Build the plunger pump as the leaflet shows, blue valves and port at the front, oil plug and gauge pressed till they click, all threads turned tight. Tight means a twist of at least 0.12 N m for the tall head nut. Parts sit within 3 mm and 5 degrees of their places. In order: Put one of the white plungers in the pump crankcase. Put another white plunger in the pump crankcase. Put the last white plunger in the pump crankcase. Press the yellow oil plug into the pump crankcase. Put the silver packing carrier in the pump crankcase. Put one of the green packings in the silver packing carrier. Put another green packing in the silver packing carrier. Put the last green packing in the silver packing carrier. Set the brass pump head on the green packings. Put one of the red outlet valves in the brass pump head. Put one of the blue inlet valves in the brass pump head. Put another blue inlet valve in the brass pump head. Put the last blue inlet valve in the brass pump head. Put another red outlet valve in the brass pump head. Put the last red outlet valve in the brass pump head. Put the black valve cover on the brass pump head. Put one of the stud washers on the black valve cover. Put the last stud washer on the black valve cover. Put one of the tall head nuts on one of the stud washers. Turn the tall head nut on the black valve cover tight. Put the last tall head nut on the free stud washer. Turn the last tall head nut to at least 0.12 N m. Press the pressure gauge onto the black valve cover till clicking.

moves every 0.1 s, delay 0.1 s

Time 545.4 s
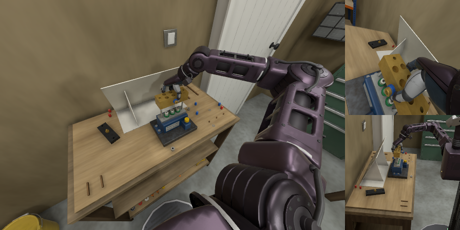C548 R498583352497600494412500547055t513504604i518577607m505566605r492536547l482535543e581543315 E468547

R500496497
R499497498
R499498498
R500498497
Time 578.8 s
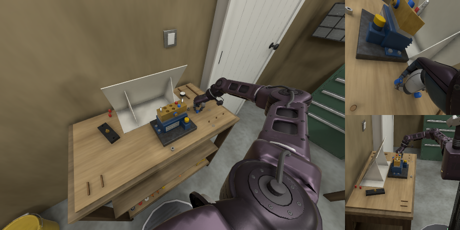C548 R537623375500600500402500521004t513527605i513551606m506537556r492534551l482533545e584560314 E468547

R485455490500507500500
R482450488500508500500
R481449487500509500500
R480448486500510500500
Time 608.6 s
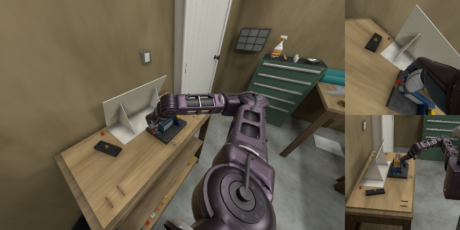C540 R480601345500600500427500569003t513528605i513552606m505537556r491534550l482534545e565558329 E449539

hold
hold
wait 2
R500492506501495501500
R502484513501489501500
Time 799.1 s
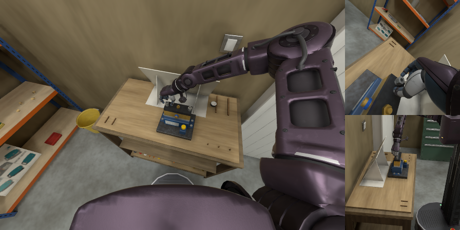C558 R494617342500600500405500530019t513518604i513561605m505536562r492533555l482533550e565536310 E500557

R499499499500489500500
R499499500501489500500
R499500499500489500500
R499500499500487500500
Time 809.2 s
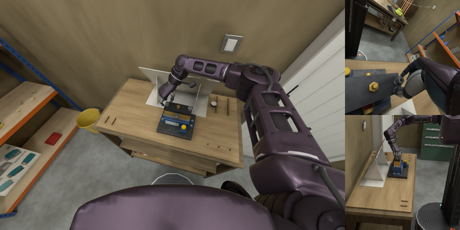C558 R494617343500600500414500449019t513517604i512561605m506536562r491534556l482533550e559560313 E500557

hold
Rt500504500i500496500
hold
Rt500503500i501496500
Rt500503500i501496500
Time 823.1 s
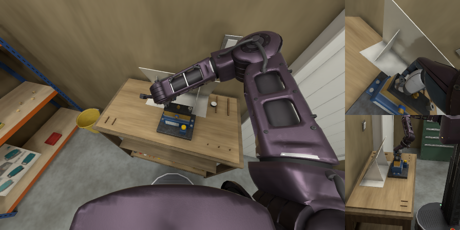C558 R493618342499600499535501594005t514527604i513552606m505538552r492535548l482535543e545540314 E500557

R499499498501545499500t500506498i501493498r500501500e454490493
R498499498500522499500t500501500i499501500r501499501
Rt501498500i499503500
R500499498500501500500t501496500i499504500
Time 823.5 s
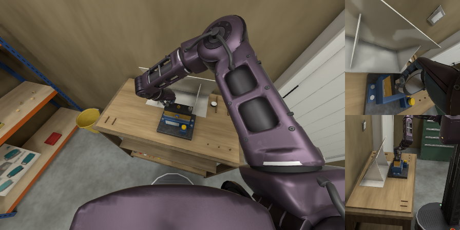C558 R494617342500600500582500557006t513527604i513553606m505538552r492535548l482535543e527535312 E500557

Rt501489500i500510499m500499502r500500502l500500501
Rt500492500m500500504r499500503
Rt499496500i500504499m500498506l500498504
Rm500499506r500498503l500499503
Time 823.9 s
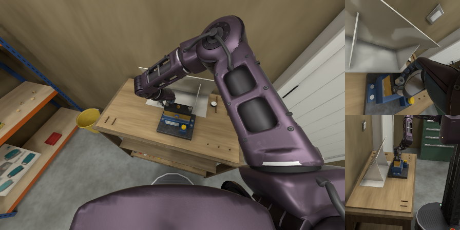C558 R493617342500600500582500557019t514518604i513562606m505537554r492534550l482535544e527535312 E500557

R500500499500487500500m500500505r500498503e511501502
R500500499500466500500i500499500l500500501
R501500498500451500500m500500502l500500501e534492502
R501499498500447500500r500501502l501499503e540494501
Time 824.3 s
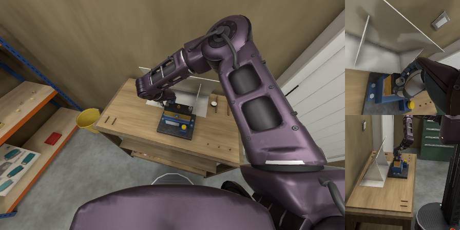C558 R494617342500600500569500573019t513518604i512562605m505537561r492532553l482534547e531534312 E500557

R500499497500446501500m500500501r500501501e553508502
R499499498500446501500r500501501e557515500
R500500499500447501500
R500500499500447500500e541505493
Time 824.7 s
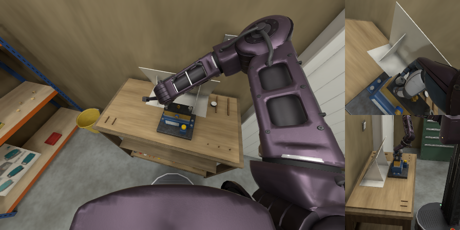C558 R494617342500600499500501600019t513518604i513561605m505536562r492533555l482533550e550536313 E500557

R500500499500446500500e535503492
R499500499500447501500
R499499501500457502500e501482495
R499498502500474501500
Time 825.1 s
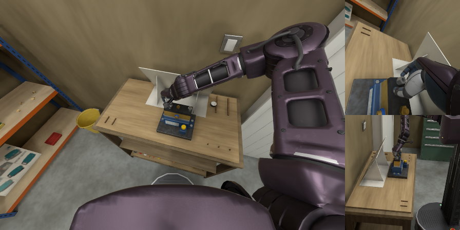C558 R494618341501600499431501572019t513518604i513561605m505536562r492533555l482533550e563535310 E500557

R499499501500485501500e486484499
R499500497499488500500e482483499
R499499499500491500500e480484499
R499498501
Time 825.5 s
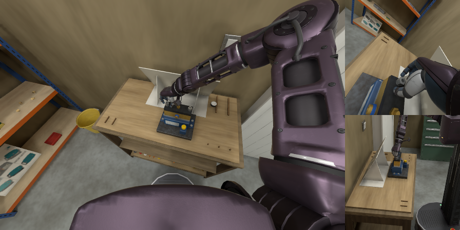C558 R494618341500600499413501549019t513518604i513561605m505536562r492533555l482533550e558528310 E500557

R499499501501499500500
hold
hold
Rt500504500i500496500
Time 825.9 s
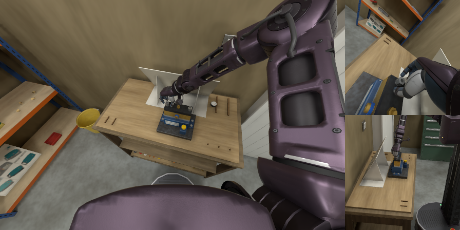C558 R494617342500600500411500545019t513518604i513561605m505536562r492533555l482533550e554525309 E500557

Rt500505500
Ri500495500
Rt500504500i500495500
Rt500504500i500495500
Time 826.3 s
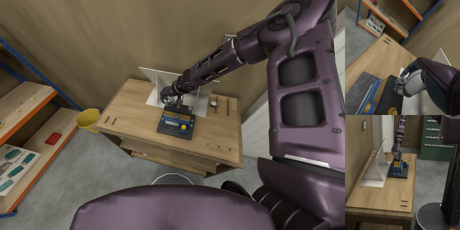C558 R494617342500600500411500545013t513522604i513558605m505536562r492533555l482533550e555526309 E500557

Ri500495500
Rt500504500i500497500
Rt500504500i500500499
Rt500501499i501497499
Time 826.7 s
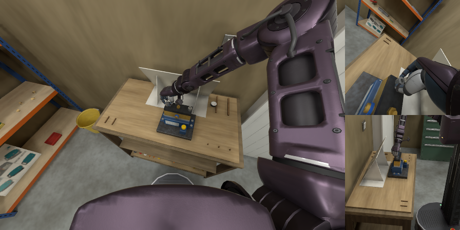C558 R494617342500600500411500545007t513526605i513554606m505536562r492533555l482533550e555526309 E500557

Rt500505498i501492498m500500499l500500499
Rt501509497i502487497m500500497r500500498l500500498
Rt501511497i502486496
Rm500500497r500500497l501500498
R500500496499503499500t501511497m500500497l501500498e504502500
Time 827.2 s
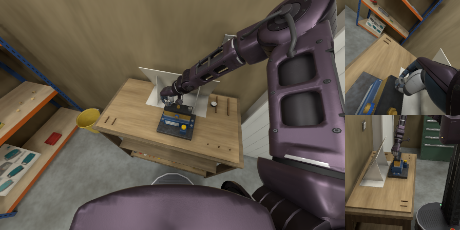C558 R494617342500600500411500545005t513527604i513552605m506537560r492533553l482533548e555526309 E500557

R499500497500508500500r500500498e511507500
R499500499501511500500t502511497m500500497r500500498l500500498e520517501
R499499499501511500500
R500500499500511500500t503511497m500500498r500500498l500500498
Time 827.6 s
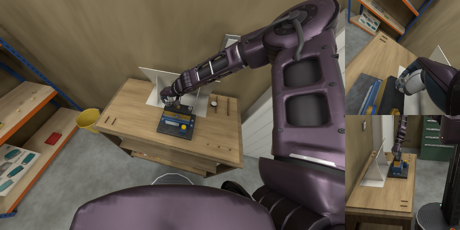C558 R494617342500600500416500555005t512527604i513552605m506537556r492533551l482533546e559529309 E500557

R499500499500511500500m500500498r500500498
R499499498500511500500
R499500498500511500500
R499500498500511500500m500501499r500501499l500501499
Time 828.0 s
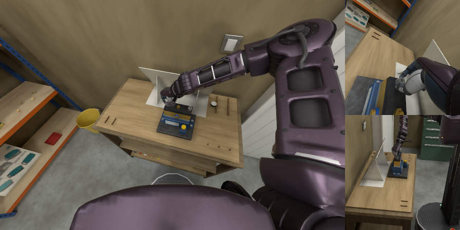C558 R494617342500600500426500567005t512527604i513552605m506537554r492533549l482533544e564535310 E500557

R499500498500511500500
R499500498500516500500
R499500498500533500500
R499500498500549500500r499501499l500501499e481516508
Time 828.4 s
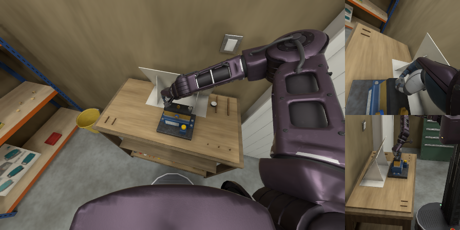C558 R494617342500600499442500581005t512527604i513552605m506538553r492534548l482534543e565539310 E500557

R499500498500557499500e465504510
R499500498500559499500e448490509
R499500499500559499500e438481505
R499500499500558499500r500501500e435477499
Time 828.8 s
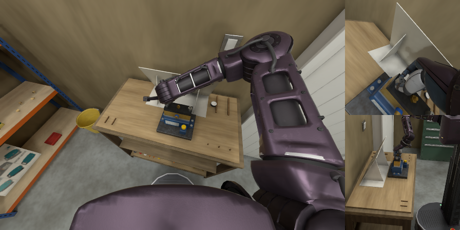C558 R494617342499600499517501599005t513527604i513552605m506538553r491535547l482535543e553541313 E500557

R499499499500559499500e438483495
R499499499500552499500t501507498i501491498e449491493
R499499499500532499500t500502500i500498500r500499500
Rt500499500i500502500
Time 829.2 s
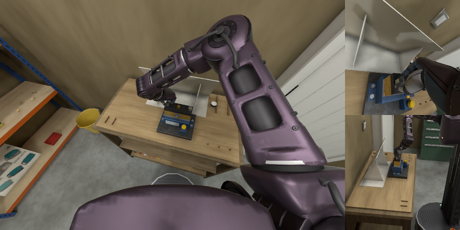C558 R494617342499600500580501560006t513527604i513553606m506538553r491535547l482535543e530534312 E500557

Rt500496500i500503500
Rt500493500i500506500m500500501r500500501l500500501
Rt500491500i500507500m500498503r500500503l501498502
Rt500494500m500499506l500498504
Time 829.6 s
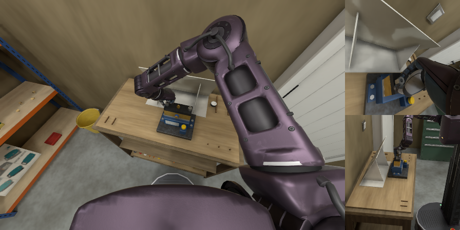C558 R494617342499600500582501557013t513522605i513558606m506538554r492534548l482535543e527534312 E500557

Rm500499506r500499505l500499503
Rm500500505
Rr500500504l500501503
R500500499500494500500i500499500m500500502r500500502
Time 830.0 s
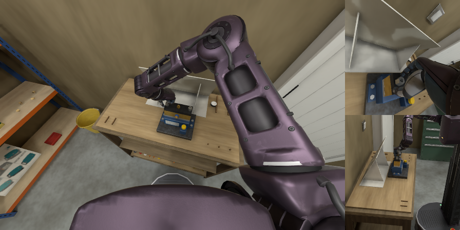C558 R494617342499600500582501557019t513517604i513562606m506536561r492533553l482533547e527534312 E500557

R500500499500475500500r500500502l500500501e519500503
R500499499501457500500l501500501
R500499498501448500500l501499501
R500499497500446500500e546499501
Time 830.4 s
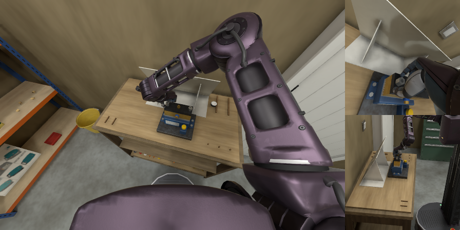C558 R494617342500600500553500585019t513517605i513561606m506536562r492533555l482534549e534534313 E500557

R500500497500447500500e557513501
R500500499500447501500
R500500499500446501500e546507494
R500500499500446500500e542505492
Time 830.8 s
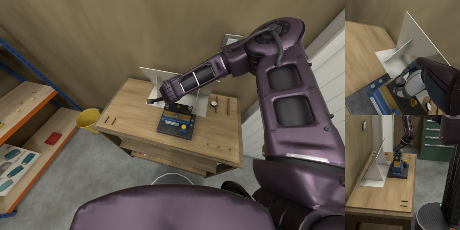C558 R493617342500600500480500598019t513517605i513561606m506536562r492533556l482533550e553535313 E500557

R499500499500446500500e528502493
R499500500500451501500
R499499501500466502500
R499498501500481501500e486481499
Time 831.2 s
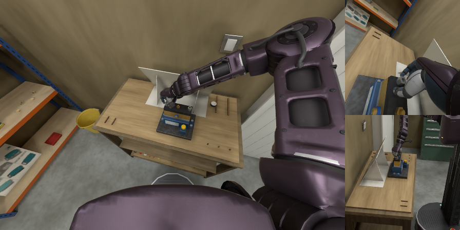C558 R494618342500600500420500561019t513517605i513561606m506536562r492533556l482533550e563534310 E500557

R498499498499487500500e481482499
R499499499500490500500
R500499501501494500500
R499499501501498500500
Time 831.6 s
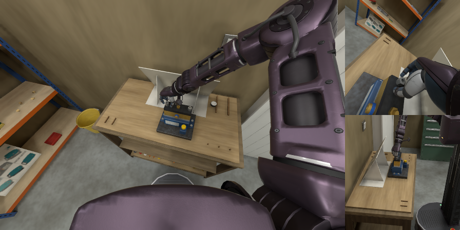C558 R494617342500600500411500546019t513517605i513561606m506536562r492533556l482533550e556526309 E500557

hold
hold
Rt500501500i500498500
Rt500505500i500493500
hold
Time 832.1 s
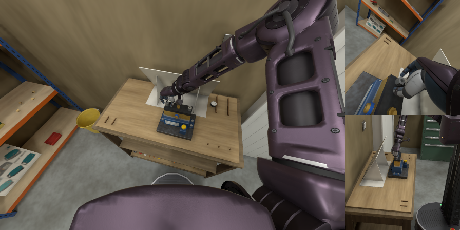C558 R494617342500600500411499545018t513517605i513560606m506536562r492533556l482533550e553524309 E500557

Rt500505500i500493499
Rt499504500i500493500
Rt499504500i500497500
Rt500504500i500499499
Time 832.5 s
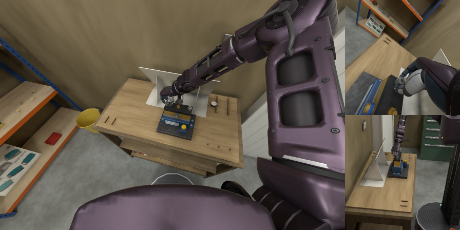C558 R494617342500600500411499545009t513523605i513553606m506536562r492533556l482533550e553524309 E500557

Rt500505500
Rt500503499i501492498
Rt501506498i502487497m500500498r500501498l500500499
Rt501511496i503482495m500500497r500500497l500500498
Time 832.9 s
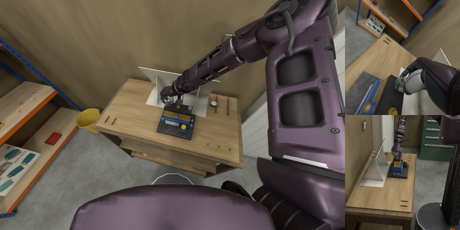C558 R494617342500600500411499545006t512526604i513552606m506536562r492534555l482533549e553524309 E500557

R500500496499502499500e506504501
R501500497499506499500t501512496i502485495m500500497r500500498l501500498e514509501
R500500498500510500500r500500498l501501498e520518502
R500499499501511501500t503511497m500500497r500500498
